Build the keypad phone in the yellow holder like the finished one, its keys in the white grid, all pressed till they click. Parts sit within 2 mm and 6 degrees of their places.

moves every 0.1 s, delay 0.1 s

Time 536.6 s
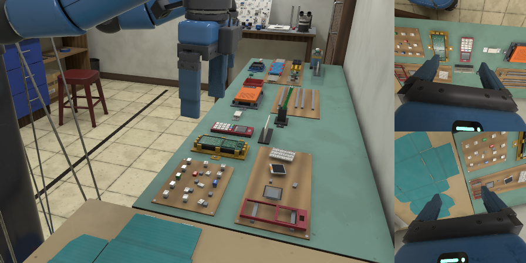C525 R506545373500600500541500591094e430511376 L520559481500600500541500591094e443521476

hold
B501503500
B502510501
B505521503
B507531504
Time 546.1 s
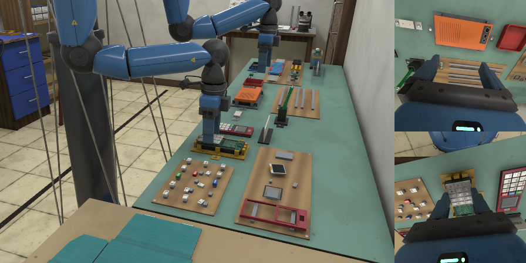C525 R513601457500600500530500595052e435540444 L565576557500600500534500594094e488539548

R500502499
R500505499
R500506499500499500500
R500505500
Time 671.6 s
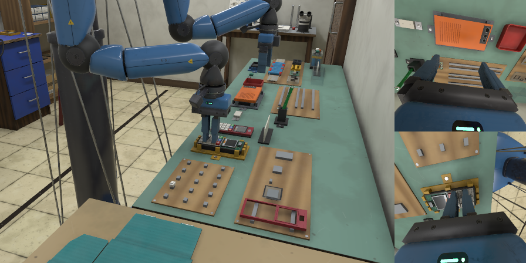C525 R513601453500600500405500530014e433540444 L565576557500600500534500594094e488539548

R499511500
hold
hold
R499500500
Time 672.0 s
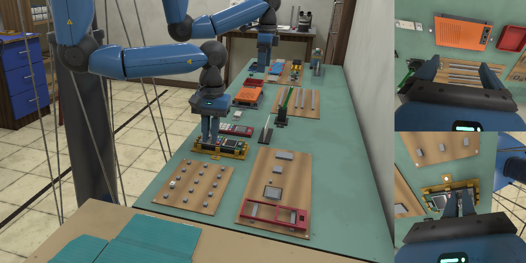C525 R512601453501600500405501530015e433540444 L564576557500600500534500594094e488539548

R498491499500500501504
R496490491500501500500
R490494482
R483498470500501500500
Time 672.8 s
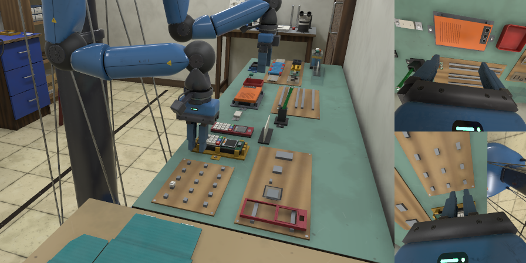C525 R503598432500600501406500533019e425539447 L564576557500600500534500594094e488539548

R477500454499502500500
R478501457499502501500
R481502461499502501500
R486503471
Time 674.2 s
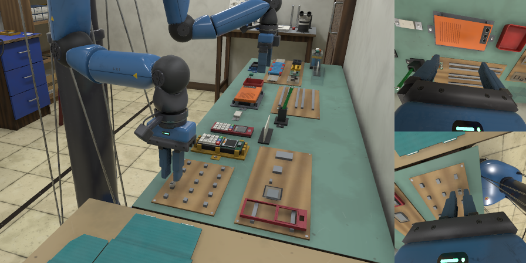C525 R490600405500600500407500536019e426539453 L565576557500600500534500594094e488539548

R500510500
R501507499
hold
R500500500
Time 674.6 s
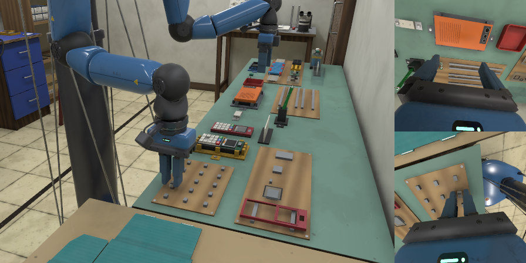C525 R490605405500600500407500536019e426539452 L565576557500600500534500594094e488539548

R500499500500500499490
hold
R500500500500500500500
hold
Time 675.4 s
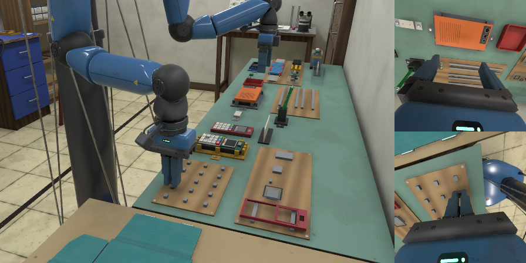C525 R490605405500600500407500536009e426539452 L565576557500600500534500594094e488539548

hold
R500492500
R500485502500502500500
R503485510500510500500
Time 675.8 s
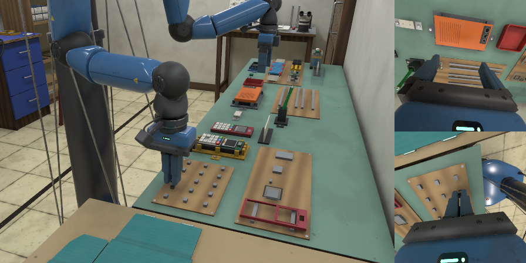C525 R490602405500600500407500537009e426539452 L565576557500600500534500594094e488539548

R507489518500521500500
R509493523500533500500
R511497525500542500500
R511499525501546500500
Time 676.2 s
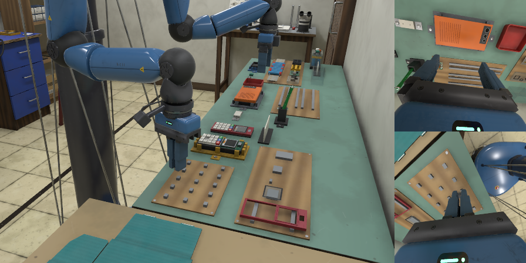C525 R493598413500600499428500570009e423539452 L565576557500600500534500594094e488539548

R510499525501548500500
R510500525500549500500
R511500525500549500500
R511500525500548499500
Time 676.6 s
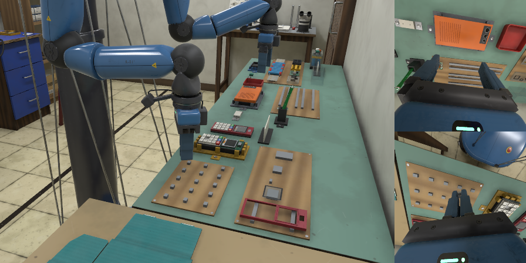C525 R498598425500600499493501600009e422539450 L565576557500600500534500594094e488539548

R511500525501549499500
R510500525501549500500
R510499525501549500500
R510499525500549500500
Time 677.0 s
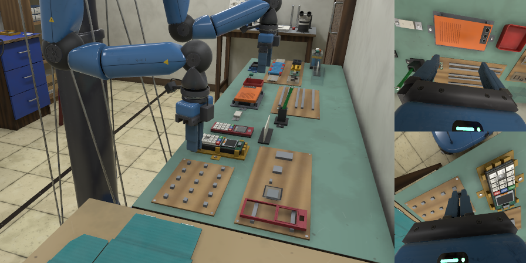C525 R502598436500600500563500578009e423539447 L565576557500600500534500594094e488539548

R510500526500549500500
R511500526501548499500
R512500526501548499500
R511501525500544500500
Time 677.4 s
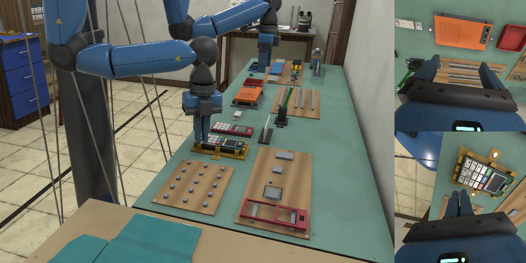C525 R507598448500600500599500515009e426540444 L565576557500600500534500594094e488539548

R509502522500532500500
R507503517501520500500
R505502511501511500500
R502501506500505500500
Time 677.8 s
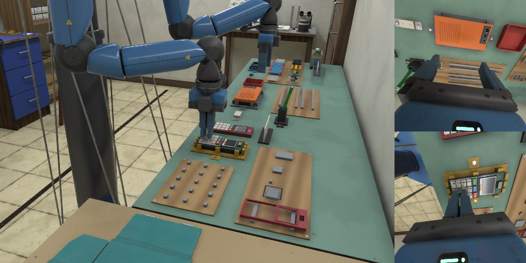C525 R510599457500600500596500472009e431540444 L565577557500600500534500594094e488539548

hold
hold
hold
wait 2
R500502500
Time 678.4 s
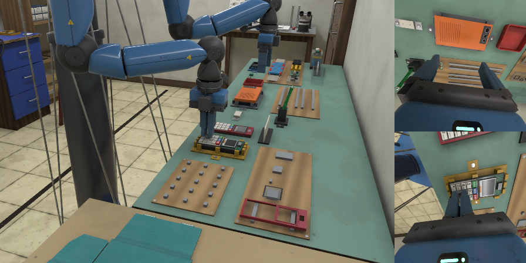C525 R511599458500600500595500470009e432540444 L565576557500600500534500594094e488539548

R499504500
R500504500
R500503500500499499505
hold
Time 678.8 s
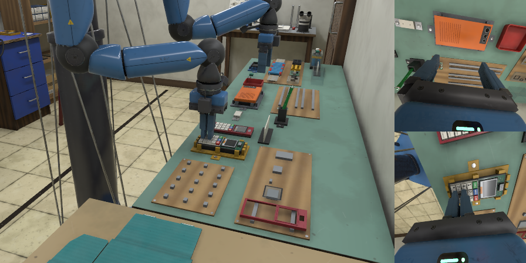C525 R511601458500600500595500470009e432540444 L565576557500600500534500594094e488539548

R499500500500500500500
hold
R500500500
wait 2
R500497500
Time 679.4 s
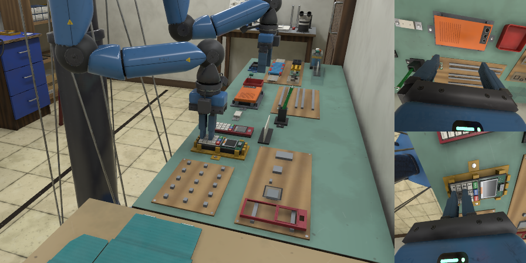C525 R511601458500600500595500470014e432540444 L565576557500600500534500594094e488539548

R501495500
R505496499
R510499497
R507503497
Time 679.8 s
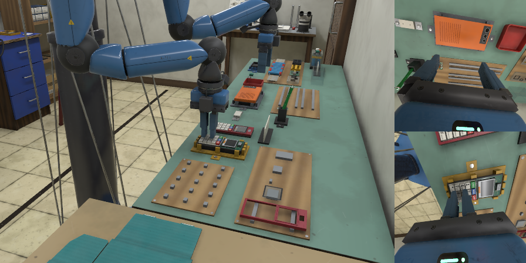C525 R512600457500600500596500470014e433540444 L565576557500600500534500594094e488539548

R502506499
R500509500
R500510500
R499510500
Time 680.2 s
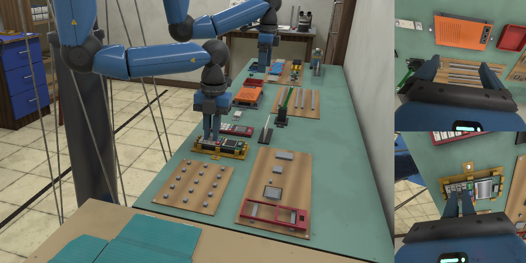C525 R513601457500600500595500470014e434540444 L564576557500600500534500594094e488539548

hold
R499510500
hold
hold
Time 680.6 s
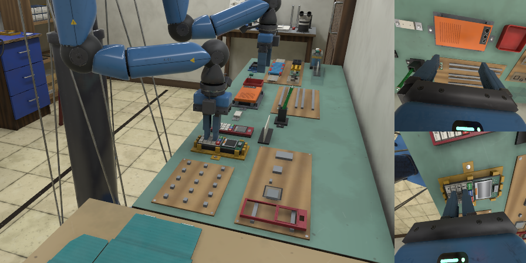C525 R513601457500600500595500470014e435540444 L564576557500600500534500594094e488539548

R499498500
R500488498500499500540
R505487490500494500540
R507494479500487500540
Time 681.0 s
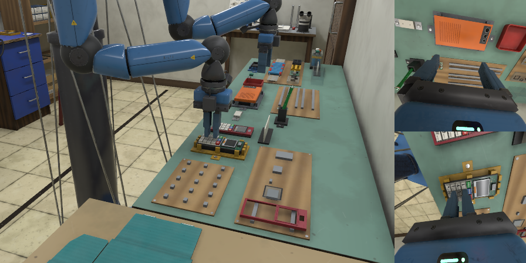C525 R514598456500600500596500472014e434540444 L565577557500600500534500594094e488539548

R511499466500479500540
R516500455500473500538
R518500450500470500500
R518500449500469500500
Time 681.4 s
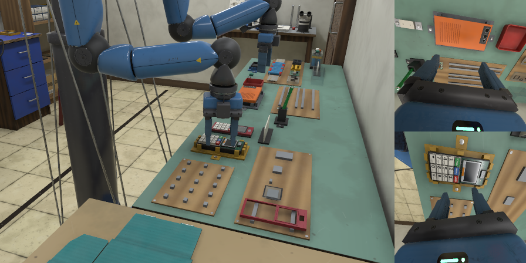C525 R520598440500600500600500506055e439540445 L564576557500600500534500594094e488539548

R518499448499469500500
R518499448499469500500
R518500449499469500500
R518499449499469500500
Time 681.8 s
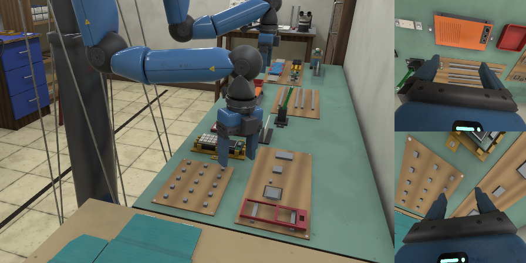C525 R528598417500600501586500552067e450539441 L565576557500600500534500594094e488539548

R518499449500469500500
R519500449500470500500
R518501450499471499500
R516502455499474499500
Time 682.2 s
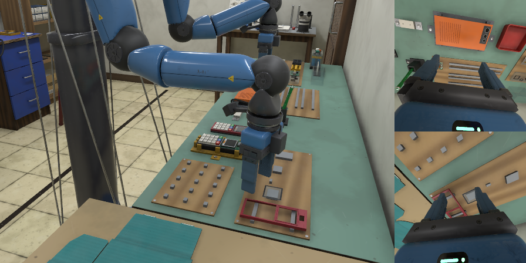C525 R537598394500600501553499585067e464535431 L565576557500600500534500594094e488539548

R511504467499482500500
R507505480499490500500
R504505489500495500500
R502503494
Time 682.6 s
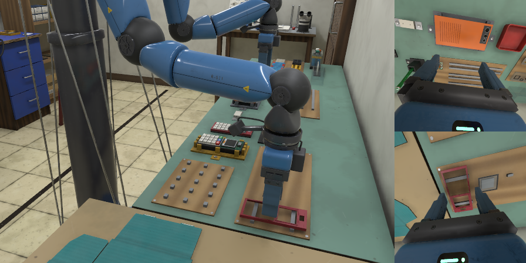C525 R542600381500600500532500595067e474529423 L565576557500600500534500594094e488539548

R501501498
hold
hold
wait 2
R501505501499499500500
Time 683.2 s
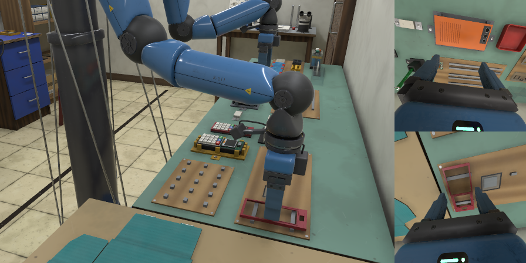C525 R542600381500600501531500595067e475528421 L565576557500600500534500594094e488539548

R502509501
R502509501
R501507500
R500505500
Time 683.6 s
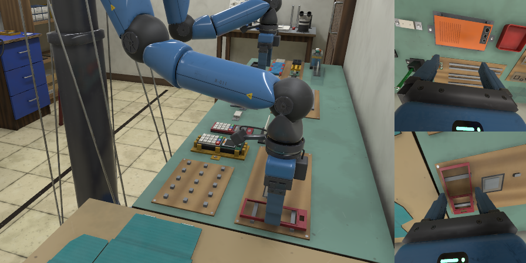C525 R543604381500600500530500595067e476528421 L565576557500600500534500594094e488539548

R499503500
hold
hold
R500500500500500500460
R500500500500500500460
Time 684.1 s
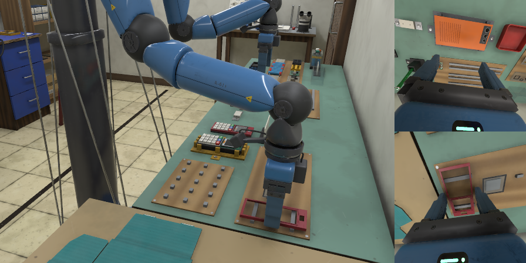C525 R543605381500600500530500595067e476528421 L565576557500600500534500594094e488539548

R500500500500500500460
hold
hold
R500499500500500500460
R500499500500500500490
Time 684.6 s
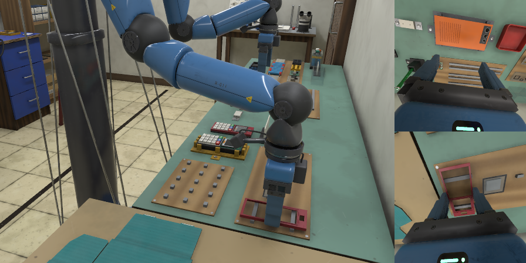C525 R543605381500600500530500595058e476527421 L565576557500600500534500594094e488539548

R500500500500500500490
R500500500500500500490
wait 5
R500492500
R500485502
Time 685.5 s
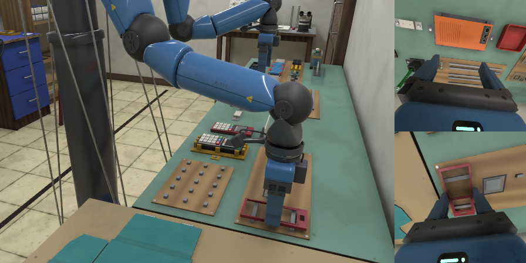C525 R543605381500600500530500595058e477527421 L565576557500600500534500594094e488539548

R497484509
R494486518
R491490531
R488494543
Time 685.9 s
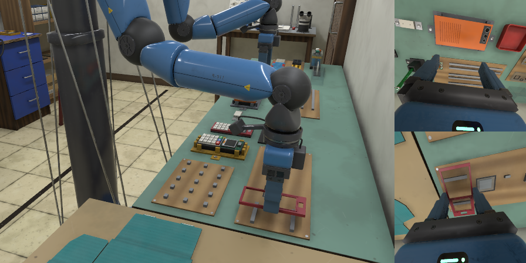C525 R542599385500600500530500595058e473530424 L565576557500600500534500594094e488539548

R486498549
R485500550
R485501551
R486500551
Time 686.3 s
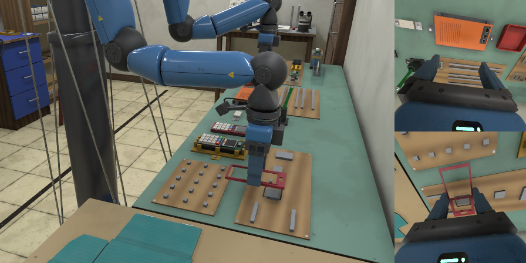C525 R536597405500600499530501595058e461536435 L565576557500600500534500594094e488539548

R486500550
R486501550501499500500
R486500550
R486500549
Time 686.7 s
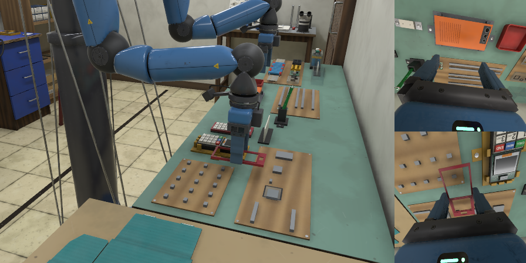C525 R529597428500600499530501596058e450539442 L565576557500600500534500594094e488539548

R486501548
R488502544
R491504532
R495506520
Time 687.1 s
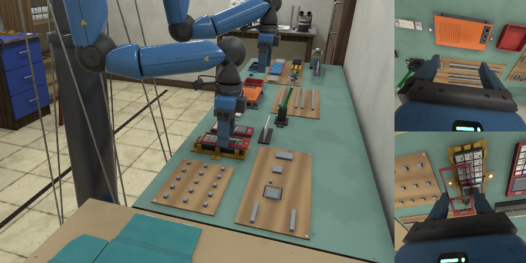C525 R522598449500600499529501596058e442540445 L565576557500600500534500594094e488539548

R498505511
R499502505
R499501502
R500500501
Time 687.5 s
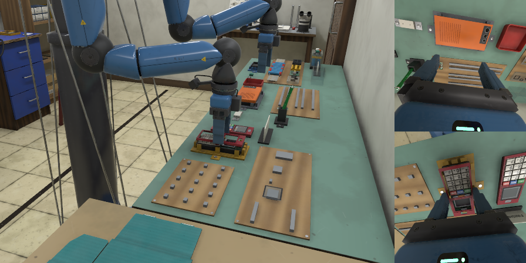C525 R520600455500600500529500596058e441540445 L565576557500600500534500594094e488539548

hold
hold
hold
R500505500500501500500
R500510500
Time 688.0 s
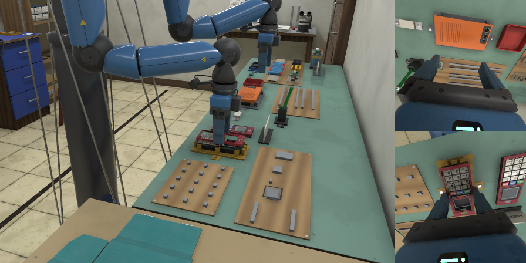C525 R520600455500600500529500596058e441540445 L565576557500600500534500594094e488539548

R500513500
R500512500
R499512500
hold
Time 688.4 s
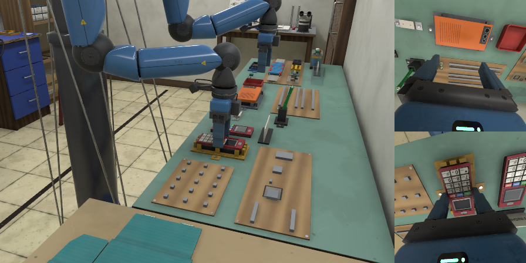C525 R520603455500600500530500595058e441540445 L564576557500600500534500594094e488539548

hold
R500505500
R500501500500501500510
R500500500500501500506
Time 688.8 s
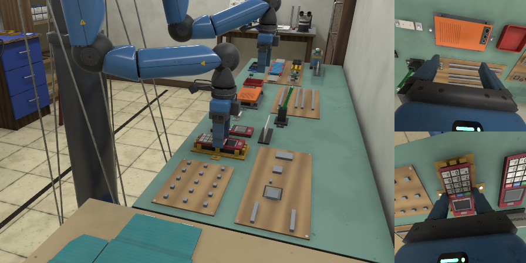C525 R520603455500600500530500595058e441540445 L564577557500600500534500594094e488539548

hold
hold
hold
hold
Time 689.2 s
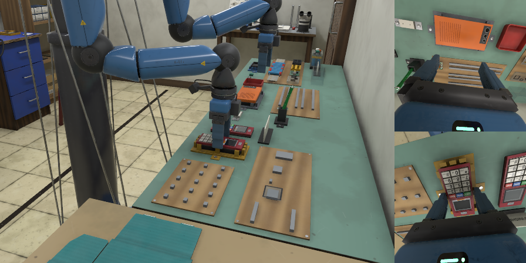C525 R520603455500600500531500595064e441540445 L565576557500600500534500594094e488539548

hold
hold
R499492500
R500485499
R503487492
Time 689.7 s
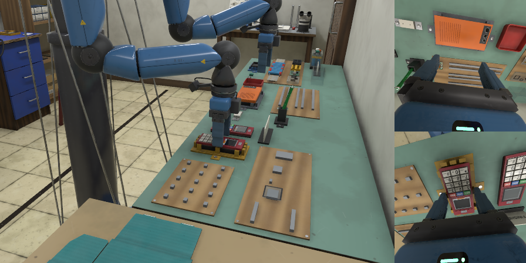C525 R520600455500600500531500595064e441540445 L565576557500600500534500594094e488539548

R508493482500499500493
R513497470
R518499461
R520500456
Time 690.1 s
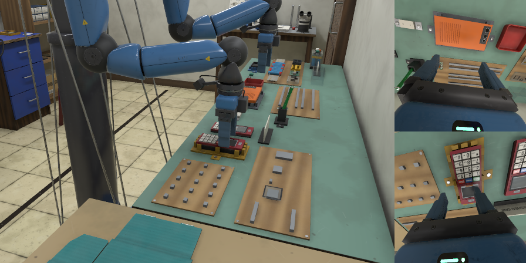C525 R525598445500600500530500595064e444540445 L565576557500600500534500594094e488539548

R520500455500500500500
R520499455
R520499455
R520500455
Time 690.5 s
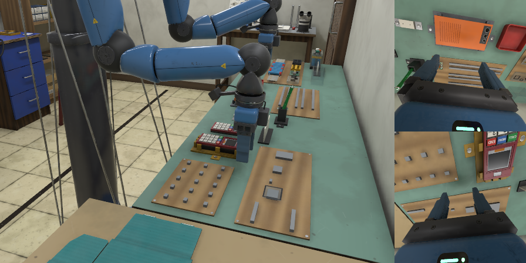C525 R534597425500600501530499595057e454538441 L565576557500600500534500594094e488539548

R520500455
R518502458
R516504464
R511506475
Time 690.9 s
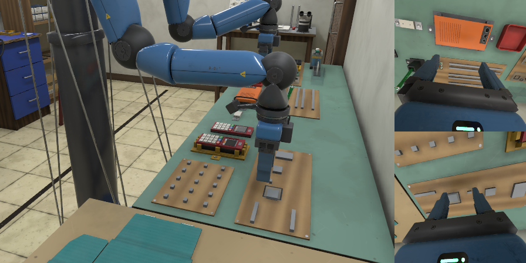C525 R543598406500600501530499595057e467534434 L565576557500600500534500594094e488539548

R506507485
R503506493
R502502497
R500501499
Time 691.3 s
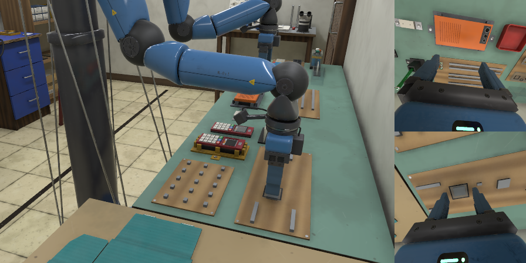C525 R546601400500600500530500595057e473531430 L565576557500600500534500594094e488539548

hold
R500500500
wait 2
R500506500500499500500
R499512499
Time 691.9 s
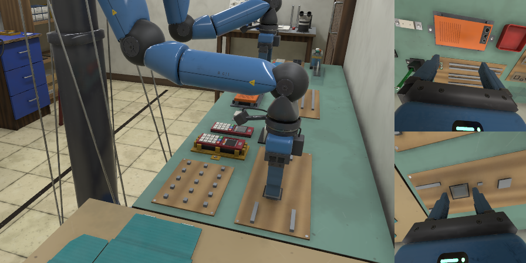C525 R546602400500600500530500595057e473531430 L565576557500600500534500594094e488539548

R499511499
R500506500
hold
R500500500
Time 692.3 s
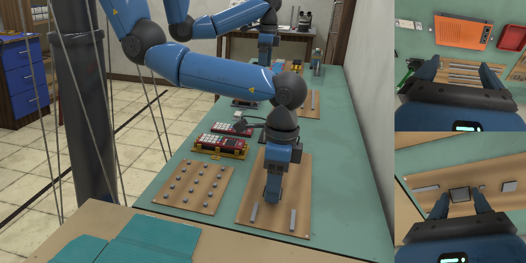C525 R546606399500600500529500596057e474531429 L565576557500600500534500594094e488539548

R500500500500500500460
R500500500500500500460
R500500500500500500460
R500500500500500500460
R500500500500500500490
